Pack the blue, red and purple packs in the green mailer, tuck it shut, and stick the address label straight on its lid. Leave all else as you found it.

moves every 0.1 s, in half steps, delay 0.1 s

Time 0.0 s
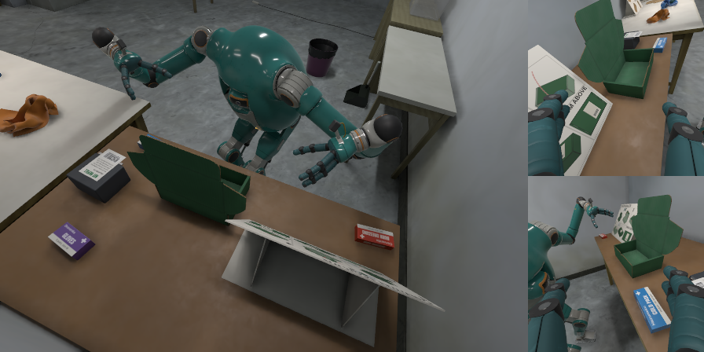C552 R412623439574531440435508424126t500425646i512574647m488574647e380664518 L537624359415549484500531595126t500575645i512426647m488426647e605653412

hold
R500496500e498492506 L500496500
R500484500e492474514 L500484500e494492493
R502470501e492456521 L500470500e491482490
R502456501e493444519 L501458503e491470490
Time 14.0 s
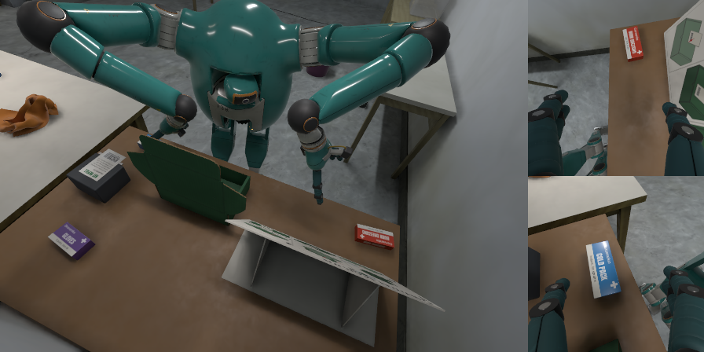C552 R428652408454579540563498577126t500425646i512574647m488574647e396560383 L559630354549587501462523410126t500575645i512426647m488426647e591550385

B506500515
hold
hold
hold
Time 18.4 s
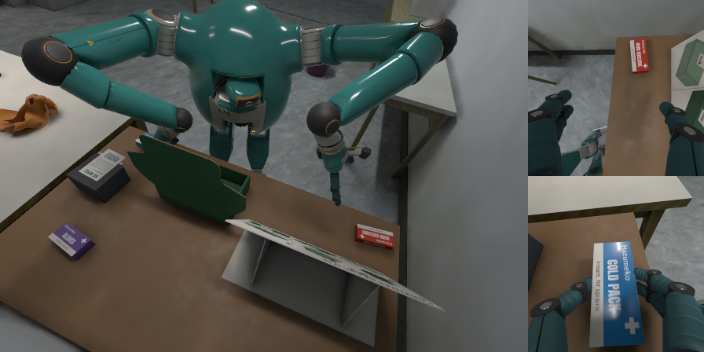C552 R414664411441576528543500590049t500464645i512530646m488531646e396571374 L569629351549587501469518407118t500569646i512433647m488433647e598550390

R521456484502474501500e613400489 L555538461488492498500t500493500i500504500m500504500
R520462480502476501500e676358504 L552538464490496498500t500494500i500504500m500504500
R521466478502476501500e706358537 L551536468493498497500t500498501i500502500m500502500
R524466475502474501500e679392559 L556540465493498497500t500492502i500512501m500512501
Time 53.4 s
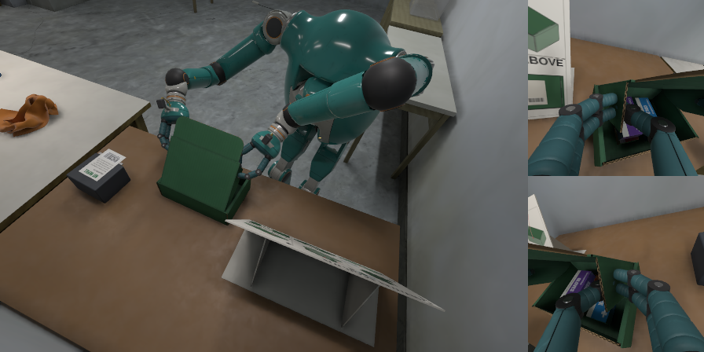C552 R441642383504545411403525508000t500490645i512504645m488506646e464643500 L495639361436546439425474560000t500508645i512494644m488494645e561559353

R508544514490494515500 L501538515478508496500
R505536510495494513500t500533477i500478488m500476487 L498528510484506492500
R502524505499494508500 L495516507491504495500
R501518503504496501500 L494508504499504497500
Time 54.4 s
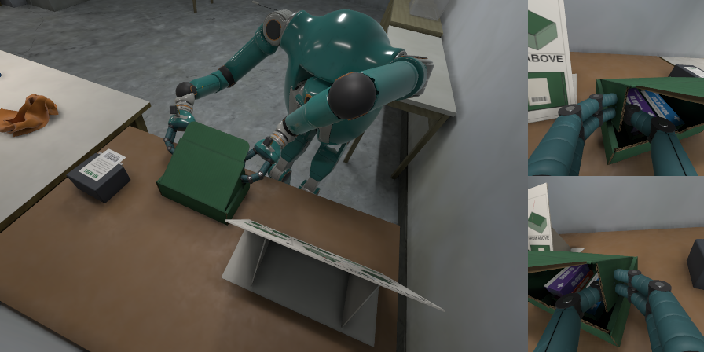C552 R442650387501535406401511503000t500490646i512505645m488506647e471649507 L497648364435536433426488566000t500508645i512494644m488493646e551569359

R502508501t500497499i500504500m500503499 Lt500503499i500497500m500497499
Rt500496499i500504500m500504499 Lt500504499i500497500m500497499
Rt500488499i500514501m500515499
Rt500484500i500523501m500523499 Li500498500m500498499
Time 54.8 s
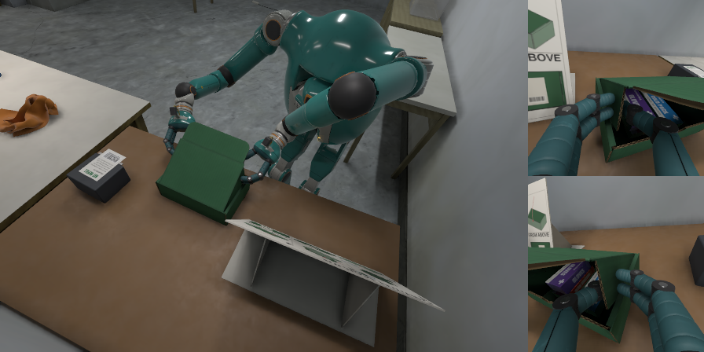C552 R442651387502536407401512502006t500486645i512509645m488509646e471649507 L496648364434536434426488567005t500512645i512490644m488489646e552568359

Rt500487500i500520501m500518500 Lm500499500
Ri500511501m500510501
Ri500502501m500502501
Li500501500m500501500
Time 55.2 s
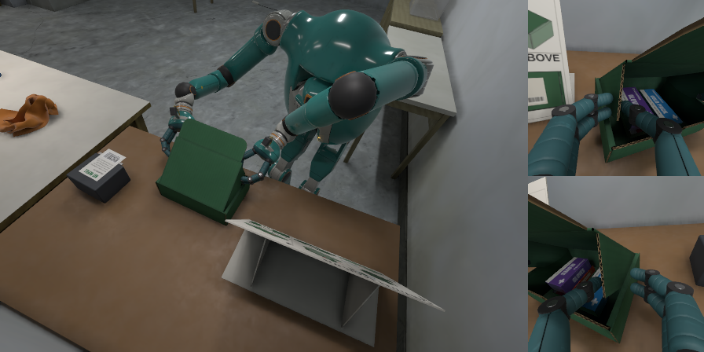C552 R443651387502537407401511502040t500471645i512529646m488528646e471648507 L496648364434537434427488567010t500514644i512488644m488487646e552568359

Ri500499500
Li500502500
R500500504 L502500505m500501500
R500494523e506502517 L515494516
R502488541 L527488530499500497500i500502499
R500482551499506497500 L539478532498498495500e493484512
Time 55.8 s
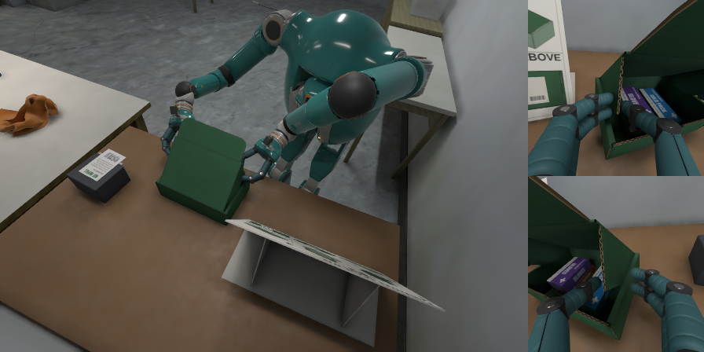C552 R442650389502537407401511502040t500471645i512528647m488528647e471649509 L497647366434537434427488567009t500514644i512489645m488487646e551568359

R497478552498512495500 L547472524500494489500t500501501i500499501m500499500e501474509
R496480539495522492500 L546472498501488481500t500502501i500497502m500498501e514462497
R493484523494530487500 L543472471502482473500i500496502
R489482517493532485500 L540470451505480470500
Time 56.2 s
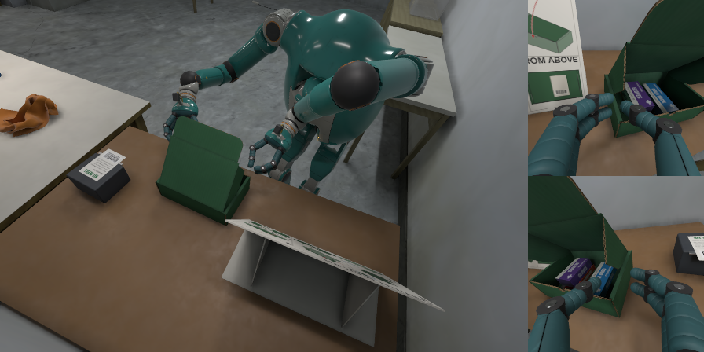C552 R442646399494535406402515511040t500471645i512528647m488528647e476649518 L507642370441542431423495564010t500515645i512488645m488487646e552562360

R487476517493532485500 L534464438511480472500i500498501m500499500
R485474516494532483500 L522462425519482477500
R481470516493532480500 L504458416526482482500
R479462516493530478500 L470460420530486488500e580460470
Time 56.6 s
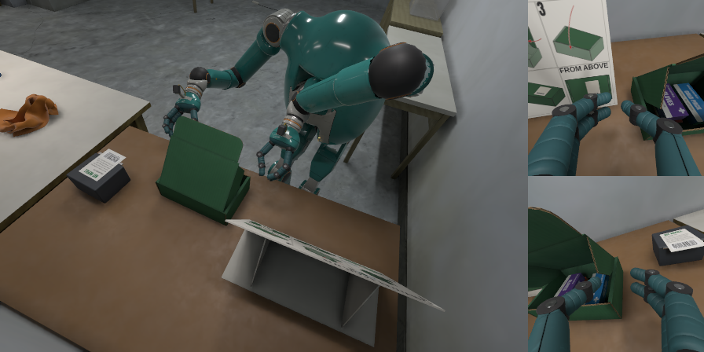C552 R439641403476532408410528534040t500471645i512528647m488528647e484655516 L515634356461558429415507552013t500516645i512486646m488486647e567550352

R478454518495526474500e502512460 L438462432534492494500e551478485
R489442517496520471500e479502458 L415468447535498498500
R505436515500514466500e460492457 L404478460535502503500
R525426507500506466500 L398476466534508506500
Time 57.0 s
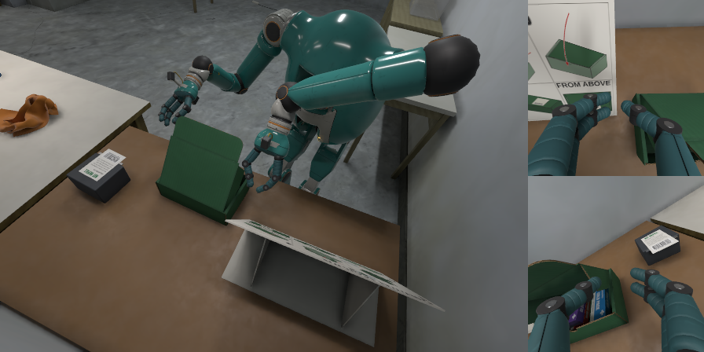C552 R435631407464534413426546549040t500471645i512528647m488528647e485658509 L503627342470577443412500547013t500516645i512485646m488485647e579545348

R544438502503498465500 L400490471533514504500
R552448498505494463500 L400502475528518500500
R553456494505492463500 L400516482523522496500
R554464488503492465500 L407538491514524490500
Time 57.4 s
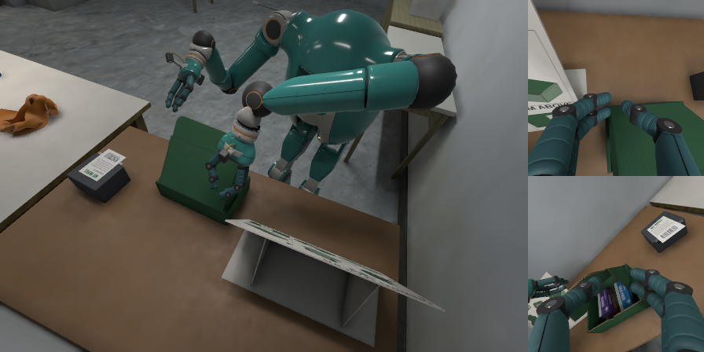C552 R443616408474544414442564550040t500471645i512528647m488528647e473652499 L481624335465587467416486552013t500516645i512485646m488485647e573553347

R551468483501492464500e476482444 L423556501508526486500
R552474477498494465500 L443562509503524482500
R550482470496498464500 L464558510496520482500
R543490465492502465500 L477544511493516485500
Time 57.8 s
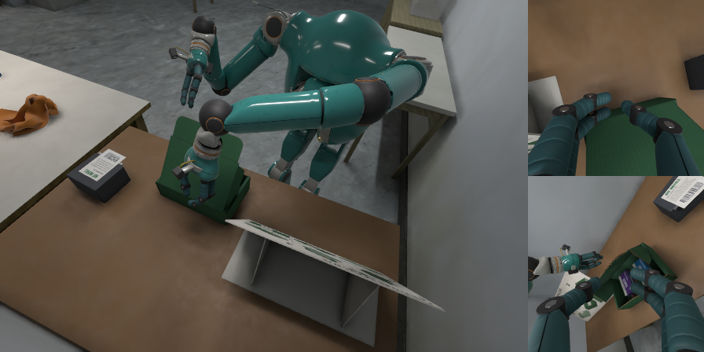C552 R455609405491549413459578548040t500471645i512528647m488528647e468648488 L464634334470593480425490566013t500516645i512485646m488485647e555569355

R536498462487504465500 L482534508492512486500
R528504466486506469500 L490520505495506492500
R518508468486510474500e547530473
R515508471488510476500
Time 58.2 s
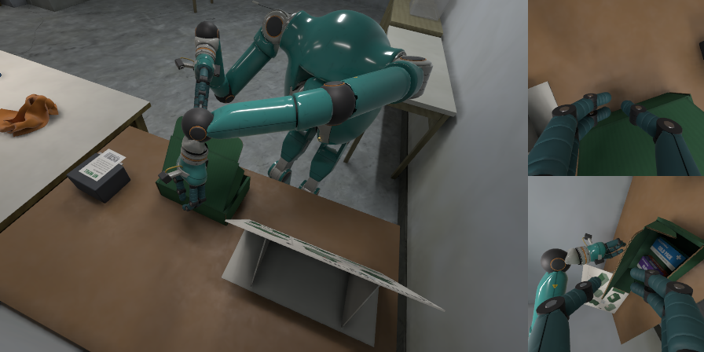C552 R464609397500543410482589542040t500471645i512528647m488528647e473651479 L460642336478595479431500572013t500516645i512485646m488485647e545578365

R514508475487508478500 L502500501500500500500
R510508480486510482500 L500500500
R508508484487510484500
R508506486489508485500
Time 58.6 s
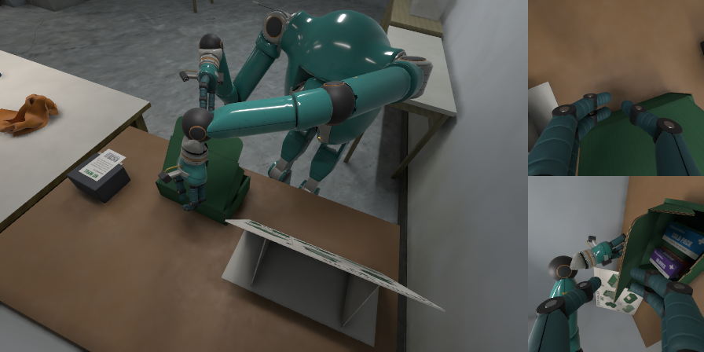C552 R467610391500533406500594533040t500471645i512528647m488528647e483657475 L460641336478595479431500572013t500516645i512485646m488485647e545577365

R507504488490508488500
R505502491494506493500
hold
hold
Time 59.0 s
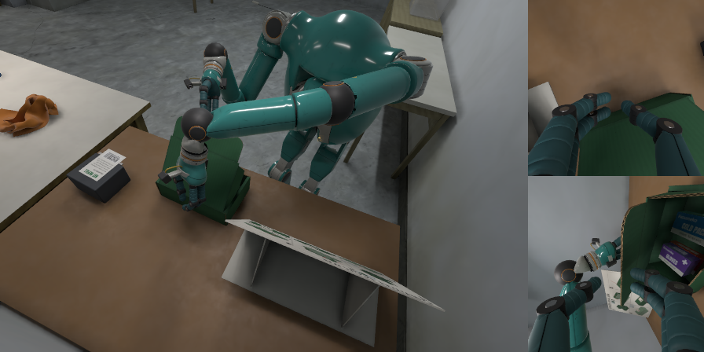C552 R468611388497526404510596526040t500471645i512528647m488528647e491661474 L460642336478595479431500572013t500516645i512485646m488485647e545578365

hold
R498504493498502499500t500504500i500495500m500495500 L499506508t500495500i500505500m500505500
R499508487497504501500 L499510515500502500500
R499512485497504501500t500504500i500495500m500495500 L497512518500504500500t500495500i500505500
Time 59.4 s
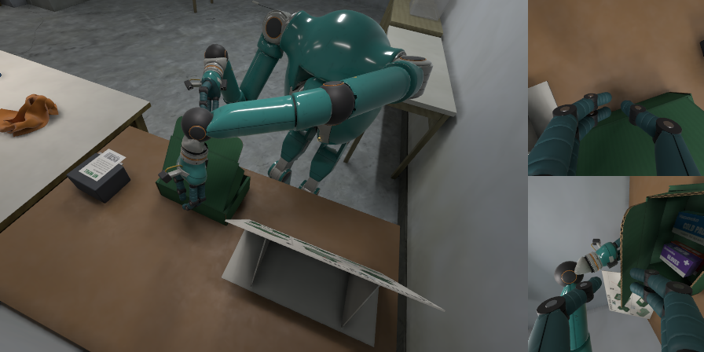C552 R468612387496526403511596525037t500472645i512526647m488526647e491661474 L460642337478595479431500573010t500514645i512487647m488487647e545578365

R497512484497502501500t500504500i500495500m500495500 L497510518500504500500t500495500i500505500m500505500
R495512485497502501500t500504500i500495500m500495500 L497512518500504500500t500495500i500505500m500505500
R496512488496502500500t500504500i500495500m500495500 L498512516t500495500i500505500m500505500
R497512490495502502500t500504500i500495500m500495500 L499512515500502500500t500497499i500503499m500503499
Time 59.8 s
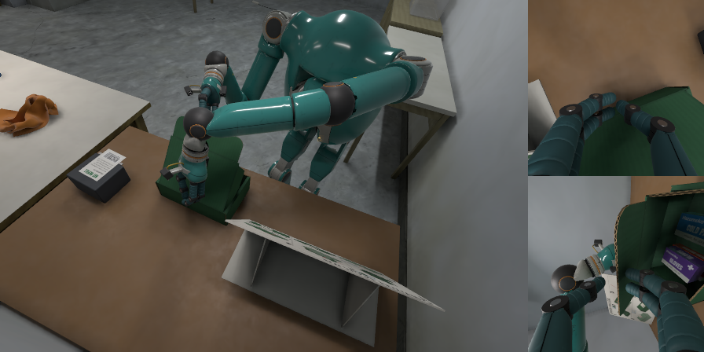C552 R467614384494523403510597523026t500477645i512520647m488521647e494662474 L459645341477595479433500575000t500508645i512493647m488493647e546578365

R497514490495500502500t500504500i500495500m500495500 L500512513500502500500t500487493i500511495m500510495
R495512490t500504500i500495500m500495500e517506500 L500514511t500476486i500519490m500519490
R496510492497500501500t500504500i500495500m500495500 L502514507t500470479i500524486m500524486
R498506495t500504500i500495500m500495500 L502512505t500477485i500519490m500519490
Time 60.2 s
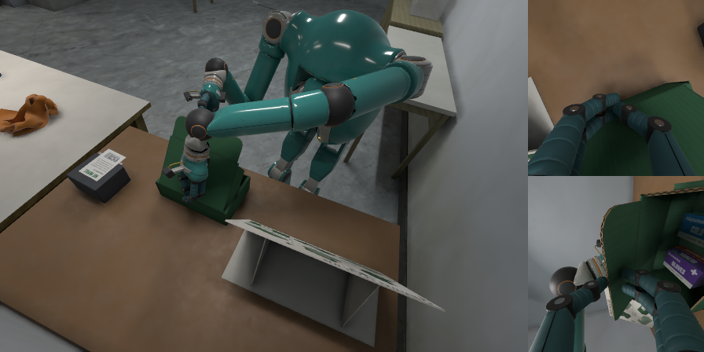C552 R466617382493520402509598520016t500482645i512515647m488515647e498664475 L459648344477595479434500575000t500502643i512498645m488498645e546578365

R498506499497500501500t500504500i500495500m500495500 L502512505t500485490i500513493m500513493
R500506504495500502500t500499500i500501500m500495500 L500512504t500494496i500506497m500506497
R504510508490500505500i500501500m500494500 L501512503t500499499i500501500m500501500
R505514508487500506500m500494500 L499508502t500505502i500496502m500496502
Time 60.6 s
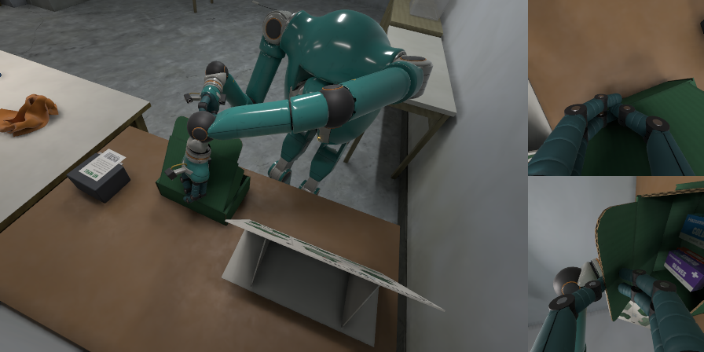C552 R466618382493517402507598516012t500482646i512512647m488510647e500665476 L459650345477595479434500575000t500500642i512499644m488499644e546579364

R505514510487500506500t500507498i500495498m500496498 Lt500505502m500496502
R505512510485500505500t500520492i500485494m500488494 Lt500505501i500497501
R505512510485500505500t500531484i500476489m500481488 Li500497501m500497501
R505512510486500508500t500532481i500474486m500478486
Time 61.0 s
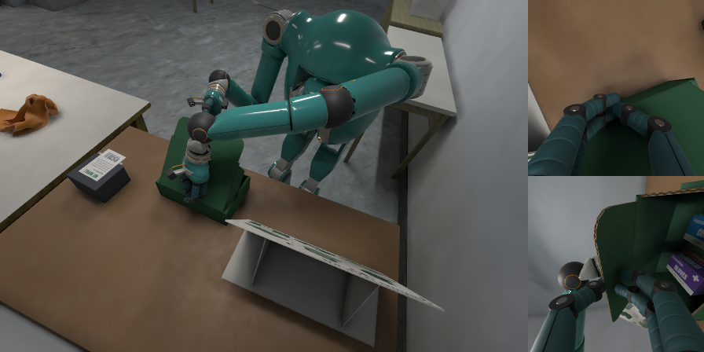C552 R468621384492506400503600506005t500486644i512511646m488505646e507667483 L459651345477595479434500575000t500502642i512497645m488497645e546580365

R505510508485500507500t500528483i500474486m500476485 Lt500504501m500496501
R504508508485500507500t500527484i500474486m500475485 L502500501500502500500
R502508505485500507500 Li500496501
R501508503485500507500 Lm500496502
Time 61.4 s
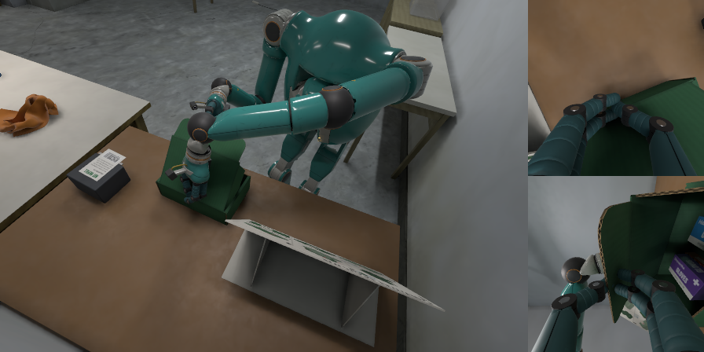C552 R468623386492497400498600497001t500489643i512509646m488505645e512669489 L460651345477595480435500576000t500503642i512498645m488497645e546580364

R501508503483500506500
R501508503483500506500 Lt500504501
R502510505485500507500
R502518505487500506500 Lt500496498i500504498m500504498
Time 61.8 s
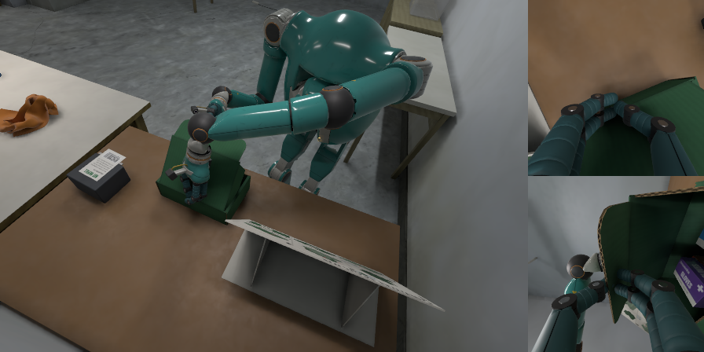C552 R469625387493485401494599486001t500489643i512509646m488505645e515669494 L460651345477595480435500576000t500506643i512494646m488494647e546580364

R501528503488500504500 Lt500483491i500514493m500514493
R498536499490500505500 Lt500473482i500523487m500523486
R497542497492502504500 Lt500476484i500520488m500521488
R495544485492500504500t500526485i500480488m500478486 Lt500485491i500514493m500514492
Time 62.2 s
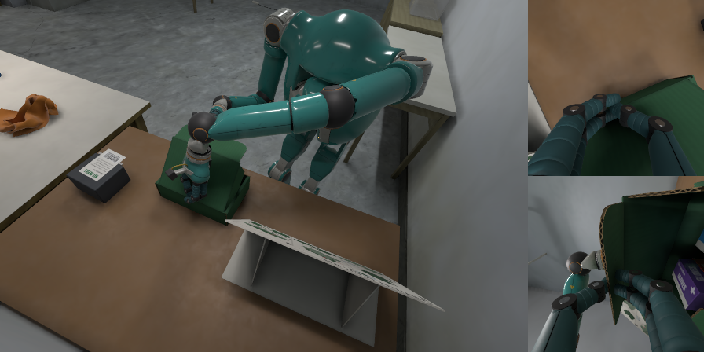C552 R469631388493478403490597478000t500489643i512505645m488503645e516669499 L460650345476595479435500576000t500498639i512499644m488498644e546580364

R492540476492500504500 Lt500493496i500507497m500508496
R489530468 Lt500499499i500503499m500504499
R487522465497500501500t500523487i500482490m500475485 L499504502t500504502i500498501m500499501
R490514475t500522488i500482489m500473483 Lt500507503i500495502m500496502
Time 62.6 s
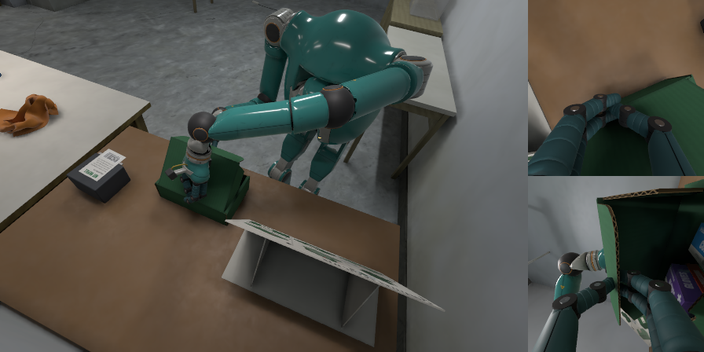C552 R467638383494473404488596474000t500492641i512504644m488506646e519669495 L459650345476595479435500576000t500500640i512498645m488498644e546580364

Lt500507503m500496502
Rt500521489m500471481
Lm500496502
hold
